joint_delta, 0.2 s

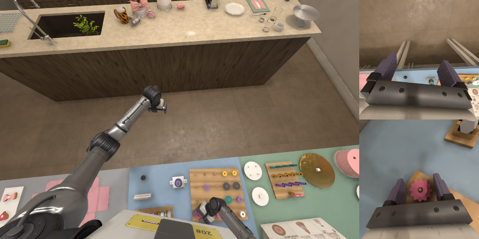R joints -24 25 -41 75 63 -65 46, -54 -152 40, -61 51 -60, 64 77 0, 61. L joints 32 21 -38 79 34 -94 30, 543 202 273, 0 0 -100, 0 -100 0, 94. Torso joints 679. Base. Camera 215 8 1002, 36 5 -93, 15 -99 0

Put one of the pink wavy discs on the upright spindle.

R500500500500500500500481 B500500500
